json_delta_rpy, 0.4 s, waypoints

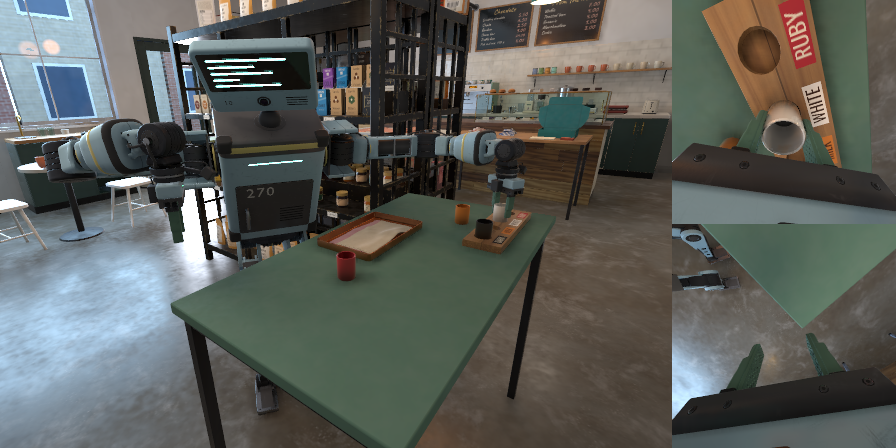R 462 -280 153, 1 -1 -100, 100 2 1, 60. L 395 710 51, 0 1 -100, 100 0 0, 46. Base. Camera 1292 -172 437, -89 29 -34, 32 95 -3

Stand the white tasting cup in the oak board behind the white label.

{"right": {"position": {"x": 0.0, "y": -0.1, "z": 0.0}}, "left": {"position": {"x": 0.0, "y": 0.2, "z": -6.9}, "grip": 0.33}, "base": {"forward": 0.1, "left": -0.1, "turn_left": 0.0}}
